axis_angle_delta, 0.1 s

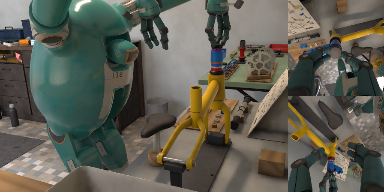R 321 -52 392, 16 22 -96, -81 58 0, 58, tips 0 -38 145, 12 37 147, -12 37 147. L 471 82 383, -1 -1 -100, -25 -97 1, 25, tips 0 21 146, 12 -21 147, -12 -21 147. Base. Camera 743 -920 522, -47 83 -30, 88 47 -6

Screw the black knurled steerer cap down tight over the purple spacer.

right position: 0.0 0.0 0.0; gripper: 5.8; thumb: 0.0 0.1 0.0; index: 0.0 0.0 0.0; middle: 0.0 0.0 0.0
left position: -0.1 0.0 -0.2; rotation: -0.01 0.00 -1.00 28.4; gripper: 1.1; thumb: 0.0 -0.6 -0.2; index: 0.0 0.3 -0.1; middle: 0.0 0.5 -0.1
base: 0.0 0.0 0.0
